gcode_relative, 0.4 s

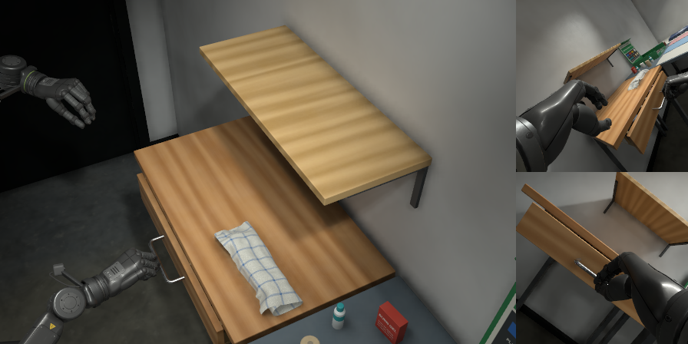R 490 -53 701, 67 17 -72, 69 18 70, 0, tips 15 41 124, 24 50 125, 6 48 125, -10 41 60, -21 41 55. L 458 277 921, 43 -52 -74, -48 56 -67, 26, tips 15 -26 124, 24 -67 125, 6 -67 125, -10 -40 66, -22 -39 59. Base. Camera 348 -911 1771, 32 66 -68, 89 -45 -1

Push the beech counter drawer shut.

T1 G91 G1 X7.7 Y-0.1 Z-0.1
